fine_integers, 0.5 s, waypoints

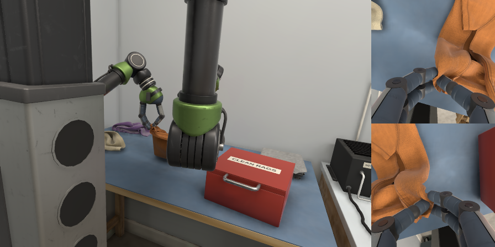R 407 -74 159, 0 0 -100, -27 -96 0, 0, tips 0 -13 144, 12 0 145, -12 1 145. L 409 80 159, -1 0 -100, 25 -97 -1, 0, tips 0 13 144, 12 -1 145, -12 -1 146. Base. Camera -326 -361 397, 90 36 -25, 39 -92 7
40673,-7377,15890,-31089,4312,72,0,0,-1303,14359,1151,42,14533,-1151,84,14535,40870,8003,15929,-31115,-3962,88,0,0,1266,14392,1151,-113,14541,-1152,-74,14624,0,0,0

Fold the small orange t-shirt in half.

47672,-7749,18372,-31093,4308,35,0,0,804,13284,1151,-1579,13636,-1152,-1575,13618,47886,7828,18316,-31109,-3962,58,36,0,-940,13233,1151,1543,13661,-1151,1742,13592,1,-1,0
